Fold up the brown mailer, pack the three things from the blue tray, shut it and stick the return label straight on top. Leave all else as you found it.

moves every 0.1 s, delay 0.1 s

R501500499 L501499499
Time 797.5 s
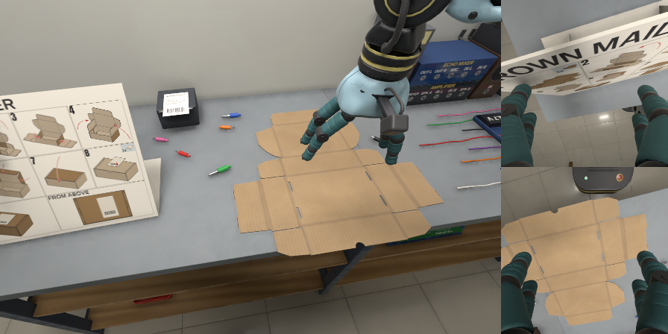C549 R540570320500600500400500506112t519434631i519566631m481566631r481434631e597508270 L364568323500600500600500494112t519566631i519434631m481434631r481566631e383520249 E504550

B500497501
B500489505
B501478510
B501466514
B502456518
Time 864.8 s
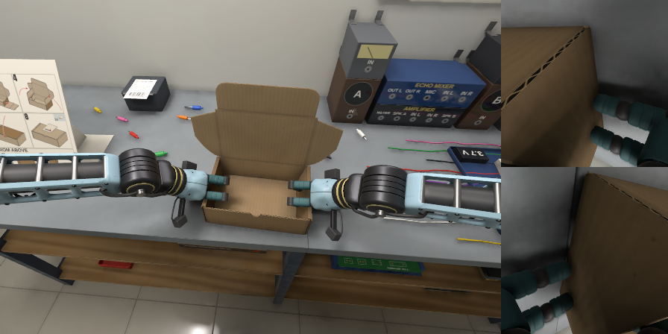C549 R531624332454577544411456485022t519481608i519520608m481516607r481481608e617556271 L480625337553577535416544530016t519515607i519483607m481487608r481514607e389554284 E504550

Rm500499500r500503499e503507494
Rt500502499i500495498m500497499r500505498
Rt500503499m500496499r500506498
Rt500503499i500494497m500496499r500507497
R500500500500500500500t500502499i500495497m500496499r500507497 L500500500500500500500
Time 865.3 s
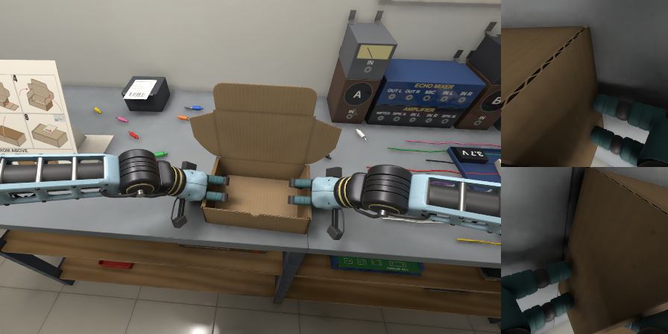C549 R531623333453576546412456483018t519483607i519517608m481514606r481482608e618558270 L480626337553577535416545530016t519515607i519483607m481487608r481514607e388555284 E504550

Rt500502499i500495497m500496498r500507496
R499500500r500507496 L500501501
Rt500502499i500496498m500497498r500508496 L500501500
Rm500496497r500508495
Rt500502498i500497498r500509495
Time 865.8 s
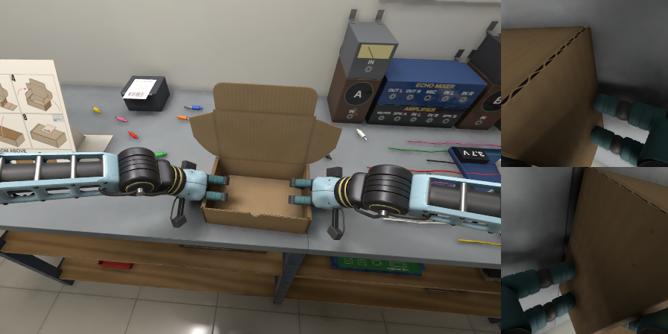C549 R531623332454576546412456484012t519485606i519513606m481511606r481484608e618558269 L480625336553578534416545530015t519515608i519484607m481487608r481514607e388554283 E504550

R499501498500499500500 L500504501502500499500
L499509502504500499500
R498503498499498500500 L499510502
R498507498
R498510499
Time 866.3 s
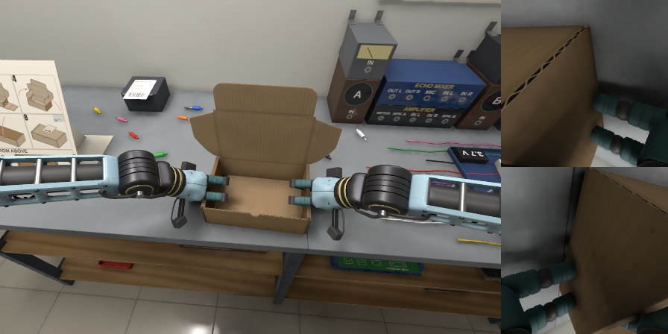C549 R531623332454576545412456484011t519485606i519513606m481511606r481484607e618558270 L480626337553577535416544530015t519515608i519484607m481487608r481514607e388555284 E504550

R497511499i500497498 L498510501503501499500
R497513499500499500500e499510500
R497515499e499514499
R498516500
Rr500507498
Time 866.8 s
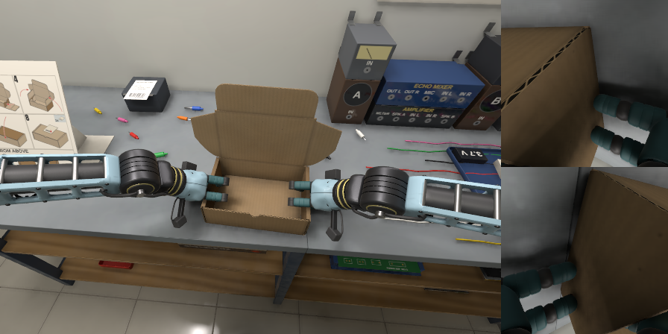C549 R531625333454577545412456485012t519486606i519514606m481511606r481485605e618561270 L480626337553577534416544531016t519515608i519483607m481487608r481514607e389555285 E504550

hold
Rr500506499
hold
hold
hold
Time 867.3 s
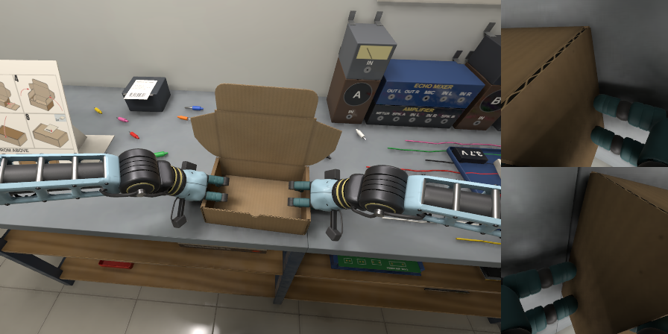C549 R531625333454577544411456485012t519486606i519514605m481511606r481486604e618561271 L480626337553577534416544531016t519515608i519483607m481487608r481514607e389555285 E504550

R499511502t500500499i500497499m500498498r500505500 L500508504i500501500
R499509502t500496501i500503501m500504501r500499503 L500505505i500501500m500499500r500499500
R499506503t500491503i500509504m500511504r500492505 L500503505t500502500i500498500m500498500r500502500
R499504503t500490503i500511504m500513504r500489505 L500501505t500505500i500496500m500495500r500505500
R500502503i500510503m500511503r500488505 L500500504t500509501i500492503m500489501r500510501
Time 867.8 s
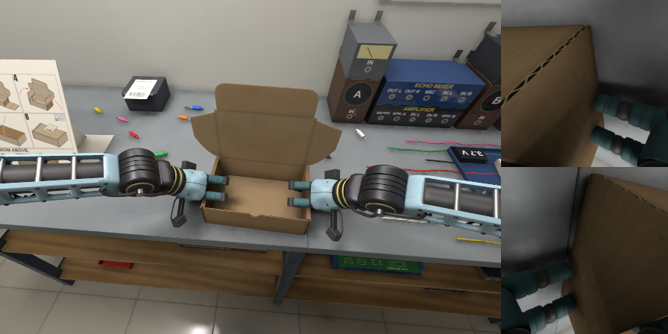C549 R531625332454577543412456485023t519480608i519519608m481517608r481483607e618560270 L480625337553577535416544531018t519516608i519482607m481486608r481515607e389555284 E504550

R501496502502500500500i500507502r500493502 L499495503502500500500t500509502i500491504r500510502
R502479496496503496500i500505501r500497501 L497478500497499505500t500506501i500491504m500492501r500507502
R504460490490504492500t500497503i500507504m500504503r500497503e500490502 L494459495492500510500t500503502i500491504m500495502r500505503e501474501
R509448482487501488500t500486514i500517517m500517517r500484517e499469504 L489448487489504515500t500513512i500483516m500483514r500516514e501468500
R516447478486494485500t500483519i500517518m500517519r500483519 L484447482489510518500t500517520i500486518m500482520r500517520e503469500
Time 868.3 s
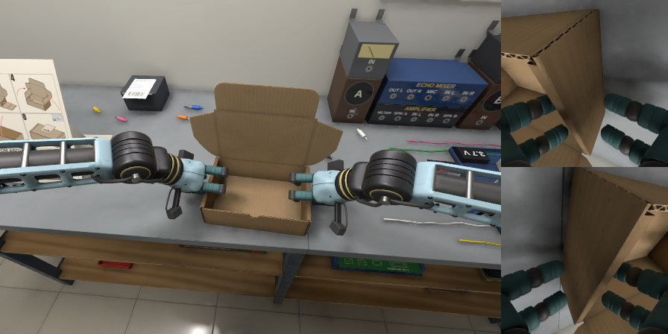C549 R532616330459583539409460490038t519473611i519528612m481526611r481473611e618558268 L478616336547582531413539528037t519526610i519472612m481475610r481525610e388551282 E504550

R524450476488484481500i500512514 L477450477491517520500i500491514e501473496
R530454474488475479500i500505507m500507507 L472454475493522522500i500495507m500492510r500508510
R535456473489468478500 L467456472494527523500t500502503
R537457472489465477500 L465458471494529524500t500501501m500499501
R538458472490463477500 L464459470494530525500
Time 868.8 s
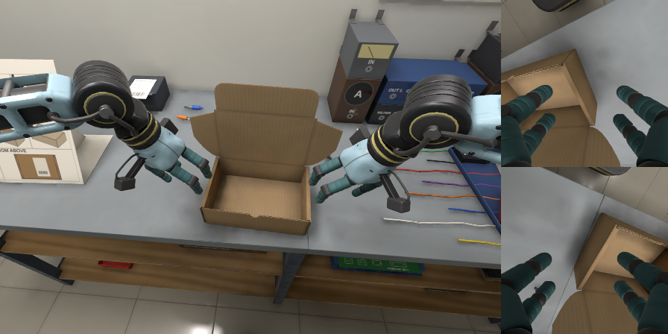C549 R546593318481597513409487461070t519457629i519543629m481543629r481457629e619544267 L464594324521597510417513555069t519543629i519457629m481457629r481543629e387538278 E504550

R536460473490464478500 L465462471495529524500
R526472481492475484500 L476473480496520517500
L488486489497510509500
hold
hold
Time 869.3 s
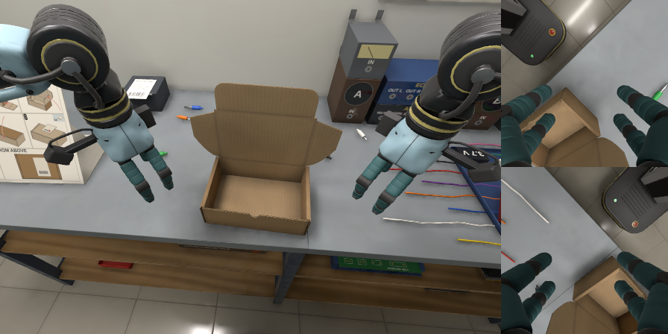C549 R557583311499600501425500434070t519457629i519543630m481543629r481457629e619540266 L454583316501600502433499574070t519543629i519457629m481457629r481543630e387534277 E504550

hold
hold
hold
R500500498 L500500498
R500500498 L500500498
hold
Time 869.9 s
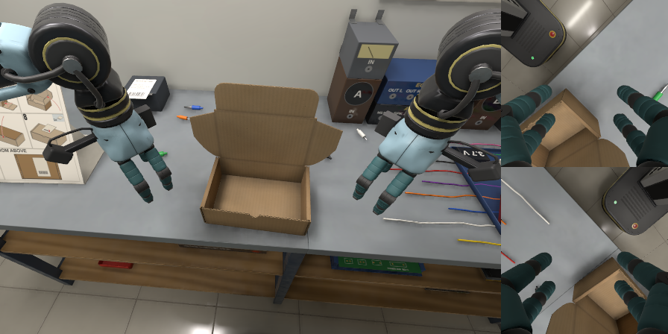C549 R557583310500600500425500433070t519457629i519543630m481543629r481457629e618539267 L454583316501600501433499575070t519543629i519457629m481457629r481543630e388534277 E504550

R500500498 L500500498
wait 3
Lt500501500i500499500m500498500r500501500
Lt500507502i500493502m500493502r500507502
Lt500512503i500485503m500485503r500515502
Lt500517502i500480502m500483503r500520502
Lt500516500i500483500m500483500r500517500
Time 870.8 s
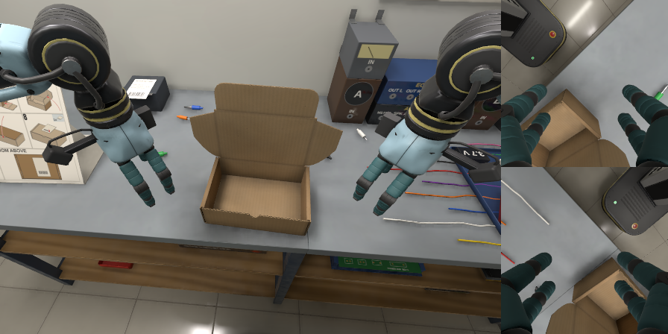C549 R557583310500600500425500434070t519457629i519543630m481543629r481457629e619539266 L454583316501600501433499575088t519552632i519448632m481448631r481552632e388534277 E504550

Lt500512499r500511499
Lt500506499
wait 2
Rt500498501i500501500m500501501r500499501 Lm500499500
Rt500493502i500507502m500507502r500493502
Rt500487503i500515503m500515503r500485503
Rt500482502i500518502m500519502r500482502
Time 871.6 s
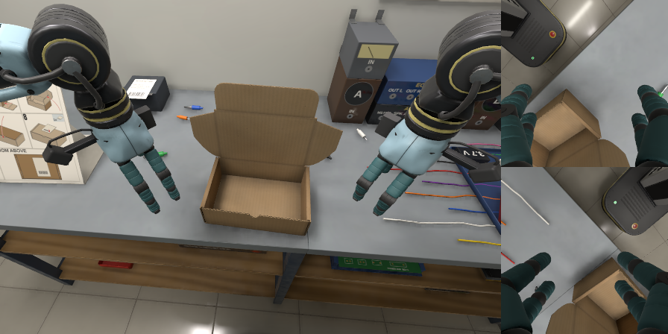C549 R557583310500600500425500434077t519453630i519546631m481547630r481454630e619539266 L454583316501600501433499575112t519566631i519434631m481434631r481566631e388534277 E504550

Rt500483500i500517500m500517500r500483500
hold
hold
Rt500499500
hold
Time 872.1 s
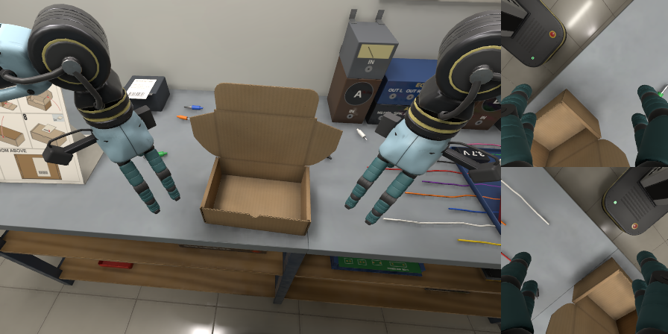C549 R557583310500600500425500434112t519434631i519566631m481566631r481434631e619539266 L454583316501600501433499575112t519566631i519434631m481434631r481566631e388534277 E504550

E491500
E467500
E434500
E406501
E393501
E401501
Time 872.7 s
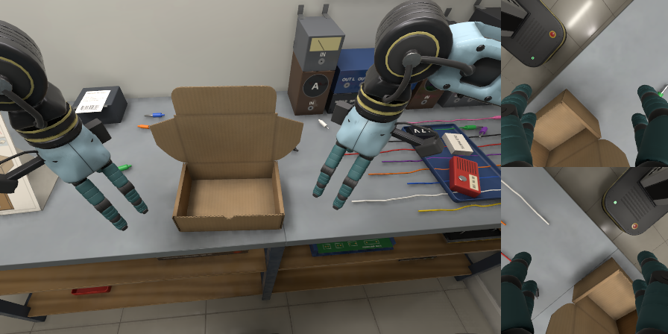C549 R533583323500600500447500415112t519434631i519566631m481566631r481434631e604539298 L433583299500600501415499553112t519566631i519434631m481434631r481566631e379534244 E488550

E429500
hold
hold
hold
hold
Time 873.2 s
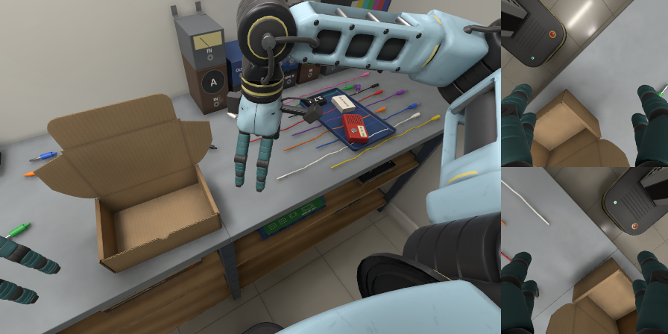C550 R504583328500600500475500403112t519434631i519566631m481566631r481434631e580539326 L416583276500600501403499525112t519566631i519434631m481434631r481566631e382534207 E470550

hold
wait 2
B500497500
B500490500
B501480500
R504500501 B501470499
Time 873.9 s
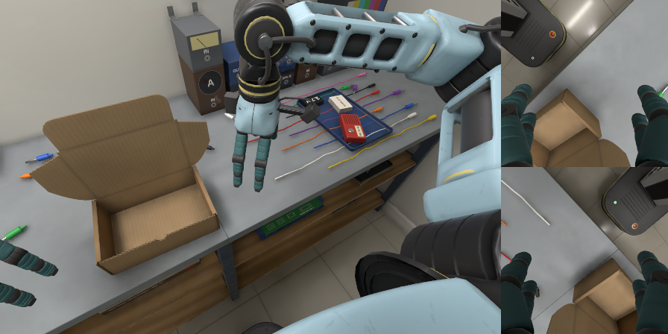C549 R504583328500600500475500403112t519434631i519566631m481566631r481434631e582539328 L416584276500600502403500525112t519566631i519434631m481434631r481566631e384534208 E470550

B501461499
B502452499
B502446499
B502441499
B502437498
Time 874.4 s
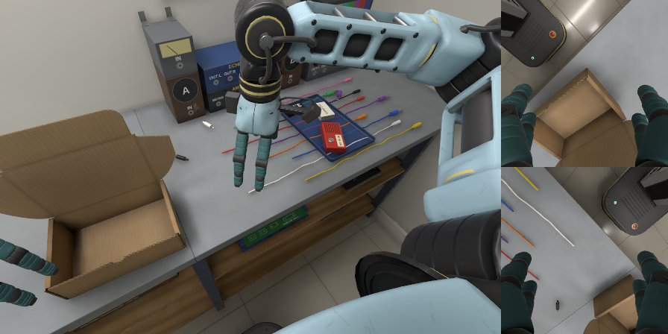C550 R504583328500600500475500403112t519434631i519566631m481566631r481434631e583539328 L416583276500600501403500525112t519566631i519434631m481434631r481566631e385534208 E470550

B502434498
B502434499
B502435499
B502438498
B502442498
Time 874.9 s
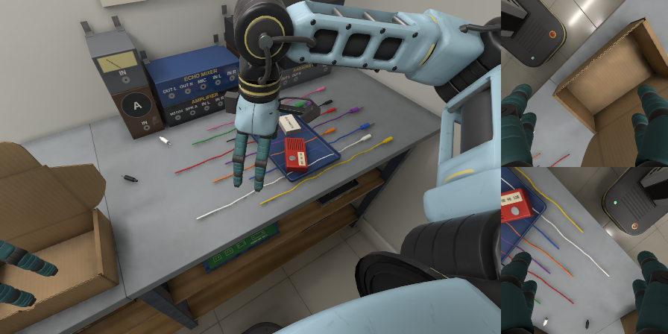C550 R504583328500600500475500403112t519434631i519566631m481566631r481434631e582539328 L415583275500600501403499525112t519566631i519434631m481434631r481566631e384534208 E470550

B502448499
B502455499
B501464499
B501473500
B501482500
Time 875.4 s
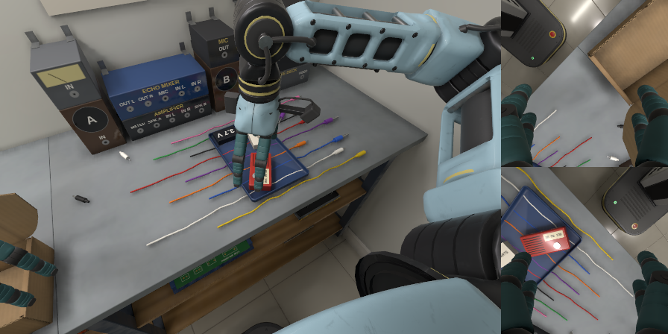C550 R503583328500600500475499403112t519434631i519566631m481566631r481434631e578539326 L415583275499600501403499525112t519566631i519434631m481434631r481566631e381534205 E470550

B501491500
B503492500
B508483499
B515469499
B521458499
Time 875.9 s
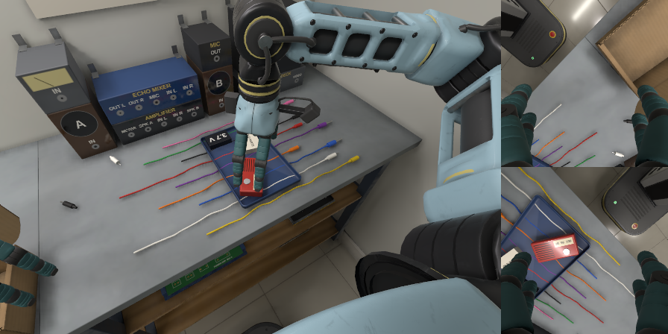C549 R504582329500600500475501403112t519434631i519566631m481566631r481434631e582540330 L416584276500600502403500525112t519566631i519434631m481434631r481566631e385534211 E470550

B525451499
B526448498
B525450499
R499498496501499500500 B522456499
B517466499
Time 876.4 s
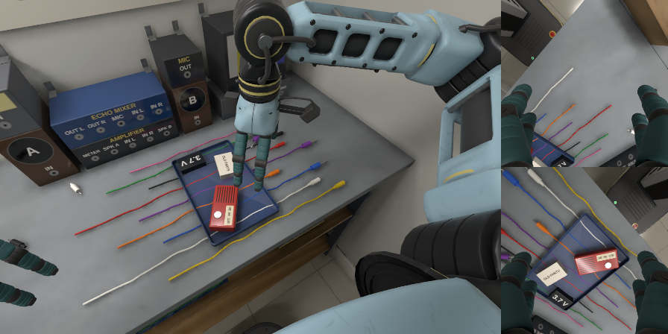C550 R504583328500600500475499403112t519434631i519566631m481566631r481434631e580539327 L415583275500600501403499525112t519566631i519434631m481434631r481566631e382534207 E470550

B510478499
hold
hold
hold
hold
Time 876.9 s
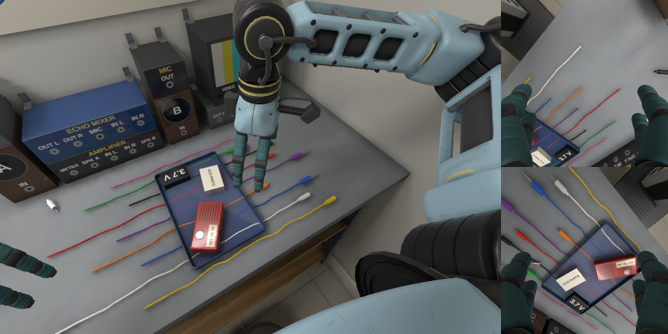C549 R503583328500600500476500403112t519434631i519566631m481566631r481434631e579539326 L415583275500600502403499525112t519566631i519434631m481434631r481566631e381534206 E470550

hold
hold
hold
hold
hold
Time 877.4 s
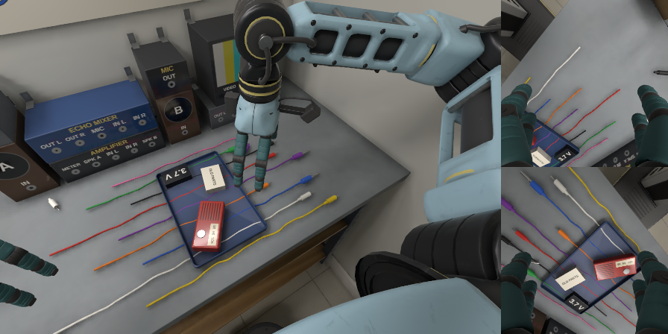C550 R504583328500600500476500403112t519434631i519566631m481566631r481434631e579539326 L415583275500600501403499525112t519566631i519434631m481434631r481566631e381534206 E470550

hold
hold
R481505507500492500500t500507500i500493500m500493500r500508500 L520504511500498500500t500493500i500507500m500508500r500493500
R461511514500483500500t500512500i500488500m500488500r500513500 L540509522500496500500t500488500i500512500m500513500r500488500
R447516520500478500500t500511500m500488500r500512500 L553513531500495500500t500488500i500512500m500512500r500488500
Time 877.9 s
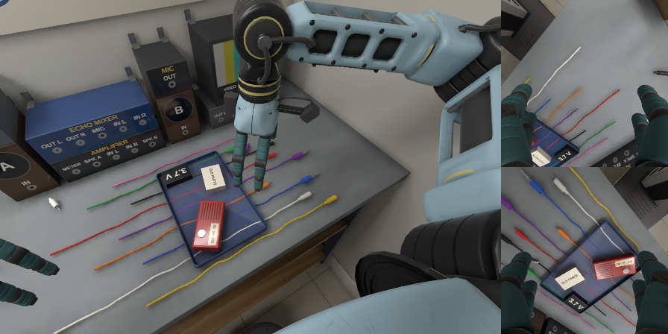C549 R500584330500600500481500402110t519437632i519563632m481563631r481437631e573539329 L419584278499600501403499523109t519563631i519437631m481437631r481563631e382532213 E470550

R444518522500477500500t500511500i500489500m500489500r500511500 L556514534500495500500t500489500i500511500m500511500r500489500
R444517521501476501500t500511500i500489500m500489500r500512500 L558513533500494499500t500489500i500511500m500511500r500489500e525487560
R444516520501476501500t500511500i500489500m500489500r500512500 L559512532501494499500t500497501i500504501m500505501r500496501
R444516520501476502500t500510500i500489500m500489500r500511500 L558513531501494499500t500489500i500518500m500519500r500482500
R444517520501476502500t500511500i500489500m500489500r500511500 L558513532501495499500t500497500i500504500m500504500r500496500
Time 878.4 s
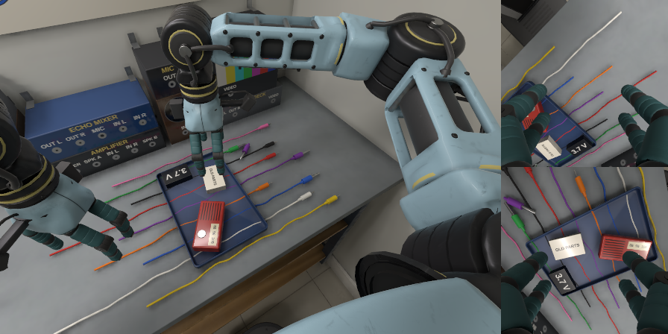C550 R475591339501600499517499402075t519455632i519546632m481546631r481455631e548541333 L444590293499600500401499514080t519548632i519452632m481452632r481548632e394526240 E470550

R448520519502478502500t500504500i500490500m500490500r500505500 L557513533501495499500t500498499r500498499
R454525517502481501500t500504500i500496500m500496500r500505500 L557514532501495499500t500501499r500503499
R464533513502485501500t500503500i500496500m500496500r500503500 L554517530501495499500
R475538509502489501500t500506499i500493499m500493499r500508499 L550522527501495498500
R486529504t500502500i500498500m500498500r500502500 L539531521501496499500
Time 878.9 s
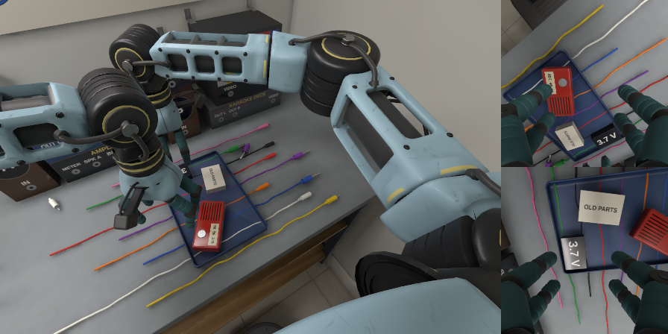C550 R454603346501600499546498411057t519464632i519537632m481537631r481464631e528547330 L468597307499600499400499507071t519544631i519456631m481457631r481544631e414529260 E470550

R494515501501497502500t500506499i500490499m500490499r500510499 L528537515501497499500
Rt500499500i500501500m500501500r500498500 L516528508
Ri500502500m500502500r500498500 L507514503
hold
R500499499
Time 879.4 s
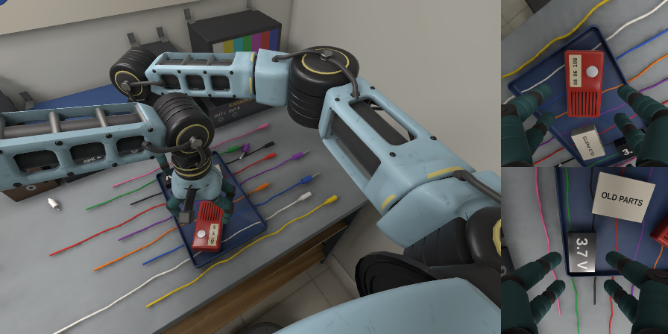C550 R452608347500600500550500413051t519466631i519533631m481533631r481467631e527549330 L478608313499600499400499503071t519544631i519456631m481456631r481544631e420534266 E470550

L500500499
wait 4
R500499499
L499499499
hold
hold
hold
R500499499 L501511498
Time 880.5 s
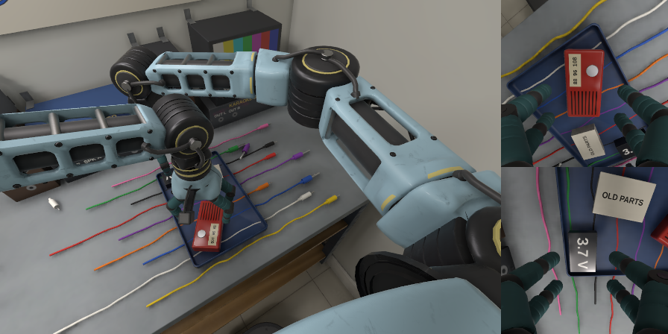C550 R452608348500600500549500413053t519465631i519535631m481535631r481466631e527549330 L477608313500600500400500503071t519544631i519456631m481456631r481544631e420534266 E470550

L501523498
L501531497
L500531498501500500500
L500527498
R500499498 L500520498
